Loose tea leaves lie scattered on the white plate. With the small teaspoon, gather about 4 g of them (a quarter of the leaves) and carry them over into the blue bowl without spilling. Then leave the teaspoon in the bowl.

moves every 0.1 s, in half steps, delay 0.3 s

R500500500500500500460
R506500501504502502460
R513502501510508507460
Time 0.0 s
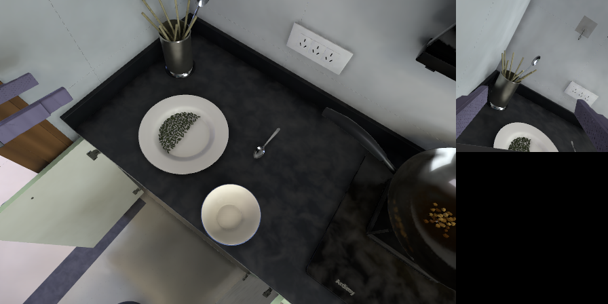C566 R420594324558516580579463450128e385581243

R524504500518512511500
R532506499523516515460
R536506498526518516464
R537506500527520517500
R536506501530518518500
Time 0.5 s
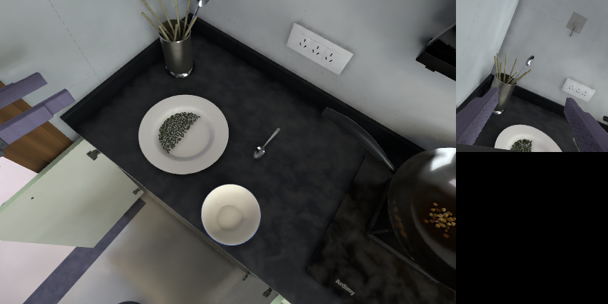C566 R425595324563512577577476441088e385585245

R536508501530518518500
R537508500529518516500
R537508500531518515500
R539508499531516515500
R538508497532516516500
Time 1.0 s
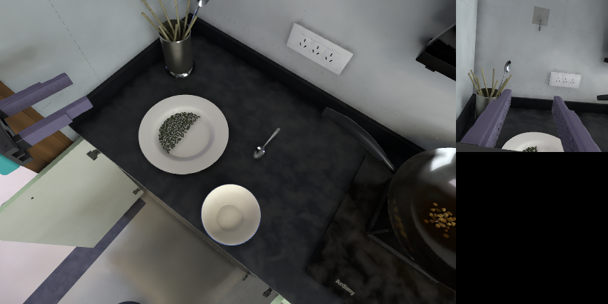C566 R434597324574503567567505426060e387591252

R536508498532516516500
R534510500531516515500
R537510500532516514500
R539510499532514514500
R538510497532514514500
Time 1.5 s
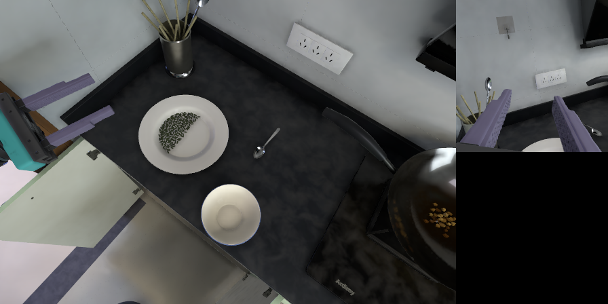C566 R444599323583497556553536423060e389597260

R536510498532516514500
R534510500532516514500
R536512498532514514500
R536514496532514514500
R536514496532516514500
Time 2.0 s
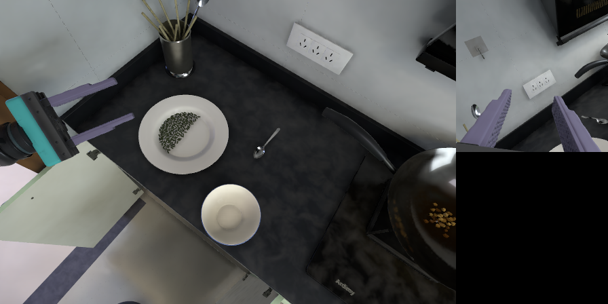C566 R454602323590493542537563432060e393602269

R535514497532516514500
R534514500532514514500
R535514497532514514500
R535514497534516512500
R533514498533516511500
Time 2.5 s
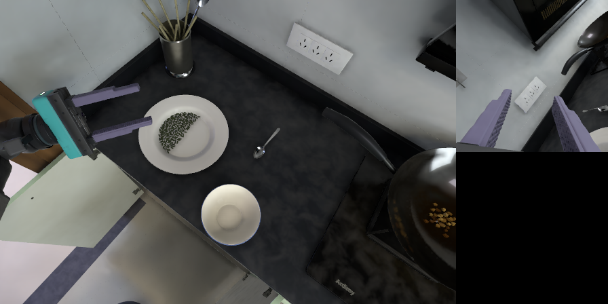C566 R463605322596494528520585451060e397605278

R533514498531516512500
R534516495531516512500
R532516496533516511500
R530516498533518511500
R530516498533518511500
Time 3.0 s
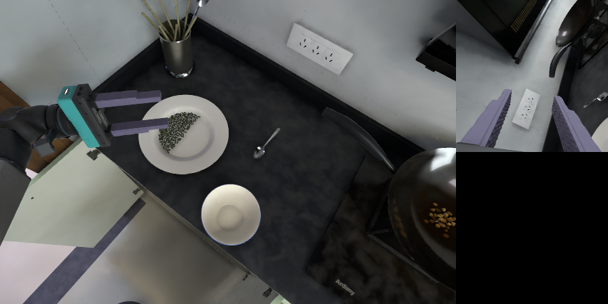C566 R472609321599498512505597476060e403606288

R532516496533518511500
R531516495533518511500
R528516497533518511500
R528518497533518511500
R528518497531518509500
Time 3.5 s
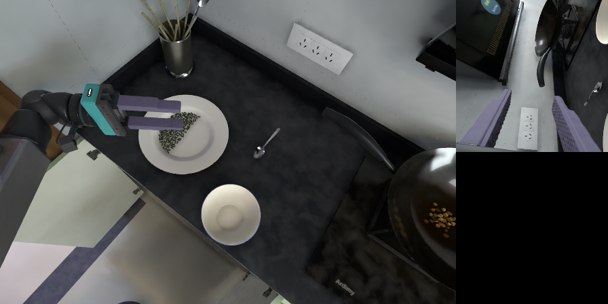C566 R480613320600506497494600507060e410605298

R528518497531518509500
R526516498531518509500
R526516498531520509500
R524516500530520510500
R524516500530520510500
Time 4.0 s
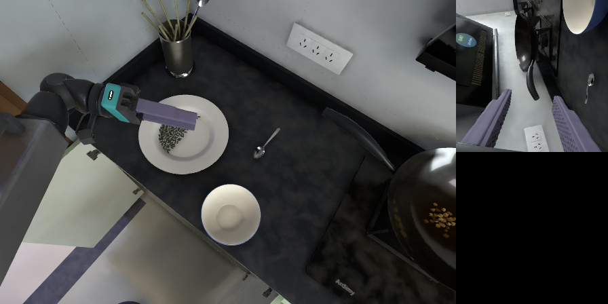C566 R487618320597518484489592537060e418602306

R524516500531520509500
R523518498531522509500
R522518499531522509500
R523516501530522508500
R523514501529522509500
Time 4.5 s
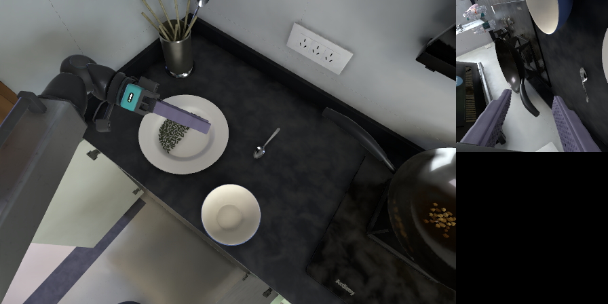C566 R494623319591532473492577563060e427597314

R521516502529522509500
R520516500529522509500
R520516500530522508500
R520514503531524509500
R520514503529524509500
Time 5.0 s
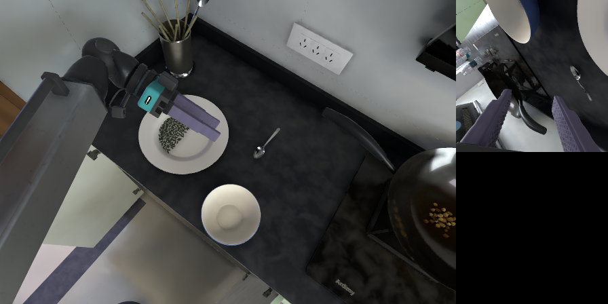C566 R499627319582547466502557582060e438592319

R520514503529524509500
R517514503529524509500
R520514503529524509500
R518514504527524510500
R518512504527526510500
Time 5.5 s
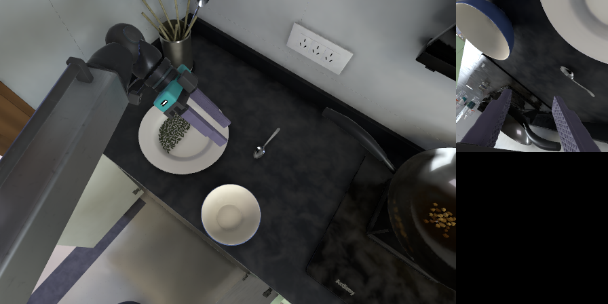C566 R504631320570562464518534592060e450586321

R518512504526526508500
R516514505528526507500
R516514505528526507500
R517512503526526508500
R516510505527526510500
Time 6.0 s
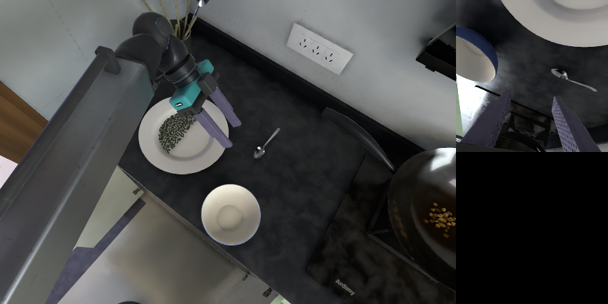C566 R509634321556576466538513592060e463581321

R516510505527526510500
R516510505526526508500
R516512505526526508500
R518512507524526510500
R516510505524528510500
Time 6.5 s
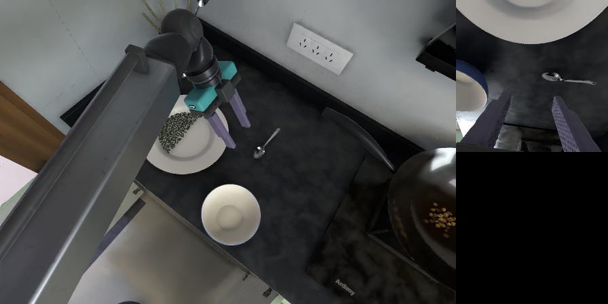C566 R513637323542587474559495580060e475576317

R518510507527528510500
R516510508527528510500
R516510508524526510500
R516510508524526510500
R516508508524528510500
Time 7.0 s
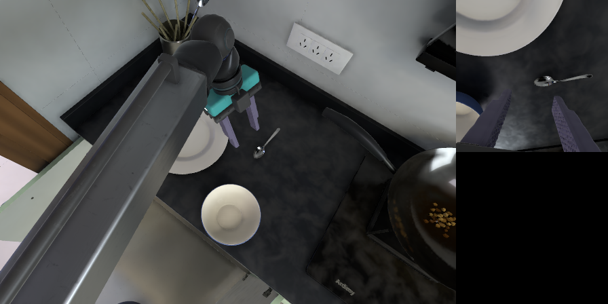C566 R518640324529595486578485560060e487574311

R518508507524528510500
R517508510524528510500
R519508509526528508500
R517508510526528508500
R519508509524528510500
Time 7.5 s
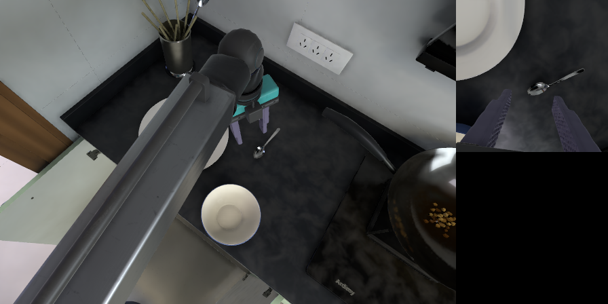C566 R522643327519598501592481535060e497574304

R517508510524526510500
R517508510524526510500
R519506509524528510500
R515504507520522507500
hold
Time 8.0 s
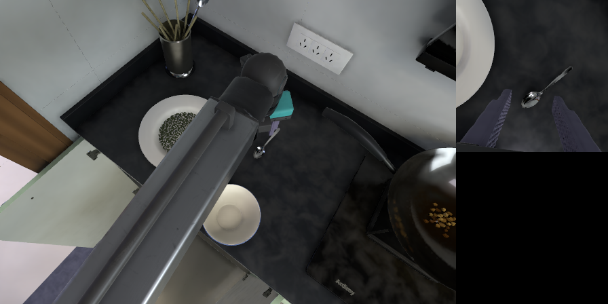C566 R527645329514597519599485507060e504577294

hold
R501500502503502500500
R508502504510510503500
R516506508519520506500
R520506507524526510500
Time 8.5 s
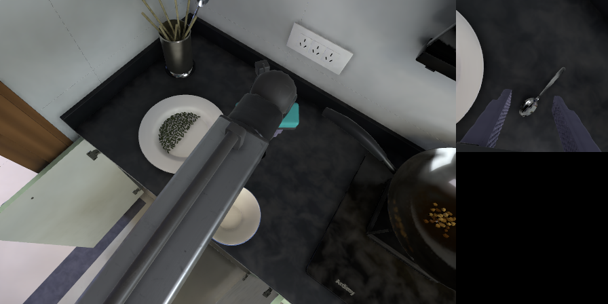C566 R529645330513595527599488495060e506578290

R519504509524528510500
R516504508520524507500
R512504506516516505500
R507502502510508503500
hold
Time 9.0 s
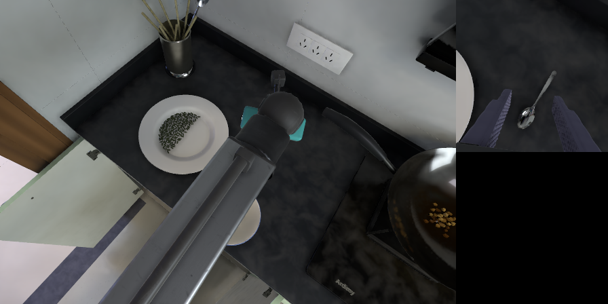C566 R533647332514590541596498473060e509583283

hold
hold
R509512519499500498460
R514526537499500498460
R516536545500500500460
R515538541
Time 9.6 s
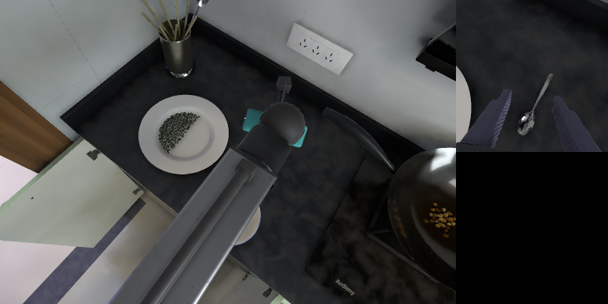C566 R534647333514588545595500469060e510585282

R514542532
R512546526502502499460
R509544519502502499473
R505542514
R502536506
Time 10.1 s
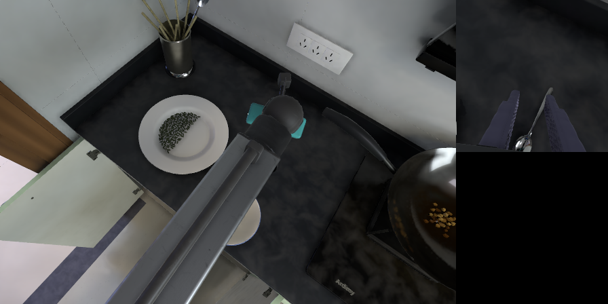C566 R538657343514589544595500469020e514594292

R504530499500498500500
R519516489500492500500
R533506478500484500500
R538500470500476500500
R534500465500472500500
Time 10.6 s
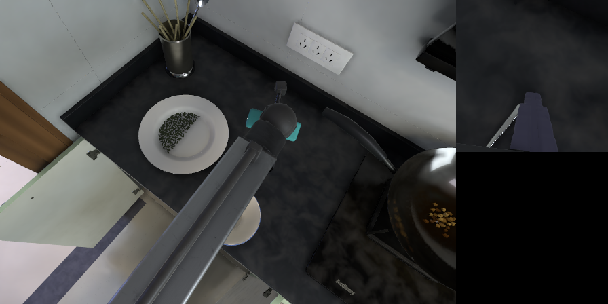C566 R539667345514588545595500470000e517602293

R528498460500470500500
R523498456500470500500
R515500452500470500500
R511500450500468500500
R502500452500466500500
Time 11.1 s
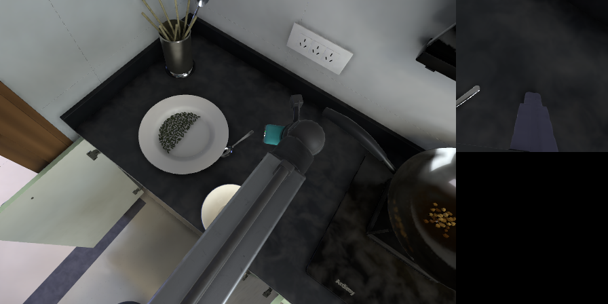C566 R548667336504588547600500492000e531602283

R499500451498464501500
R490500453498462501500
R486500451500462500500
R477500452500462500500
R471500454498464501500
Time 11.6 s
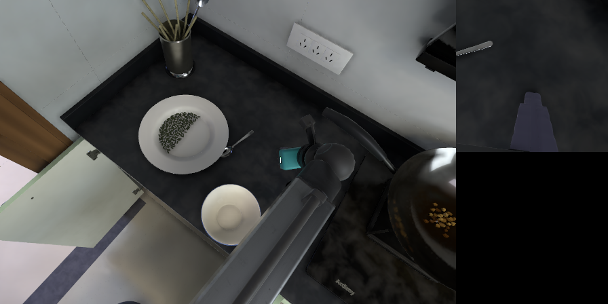C566 R549667323490588546597499523000e540602272

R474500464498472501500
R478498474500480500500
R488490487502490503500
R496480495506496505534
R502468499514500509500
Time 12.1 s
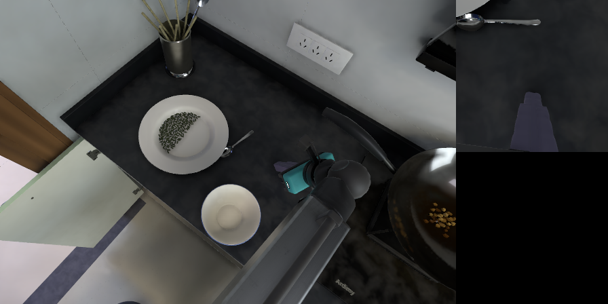C566 R543667312477588541586499551000e542601266

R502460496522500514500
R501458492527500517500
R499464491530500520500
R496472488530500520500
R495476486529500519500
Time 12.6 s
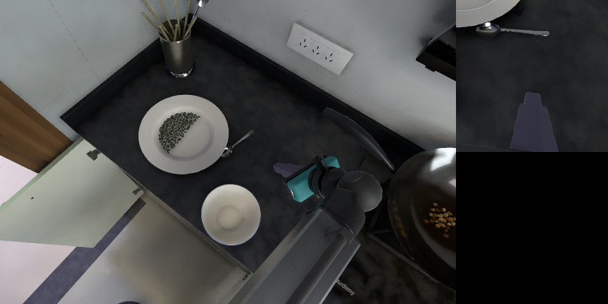C566 R543659310469581550585499553003e547600257

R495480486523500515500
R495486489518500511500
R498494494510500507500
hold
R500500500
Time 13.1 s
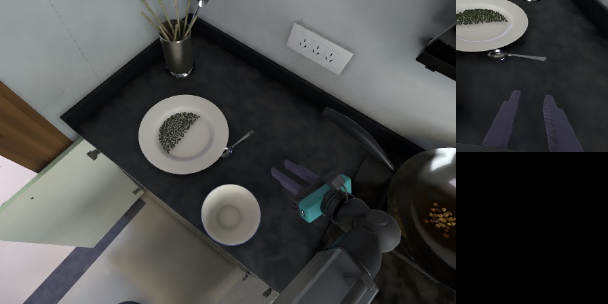C566 R541653307458561567585500553034e552607244

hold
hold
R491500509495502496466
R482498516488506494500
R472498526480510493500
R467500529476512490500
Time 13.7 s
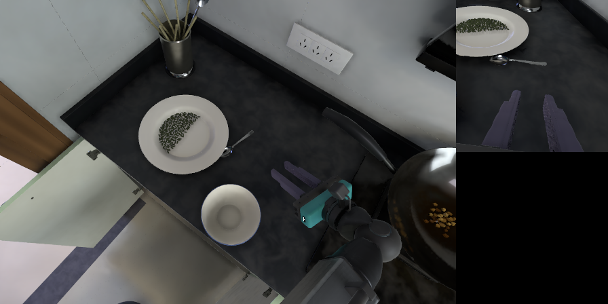C566 R541652306456558569585500553034e552608243

R465500533472514488500
R464498532473514487500
R464498532473514487500
R464498532473514487500
R462498533473514487500
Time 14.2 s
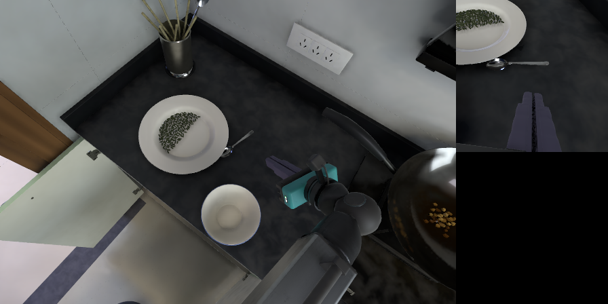C566 R533652314469574559590503544000e535596257

R464500532475514486500
R470498527479512488500
R477498519484510492500
R487500509492506496500
R495500504
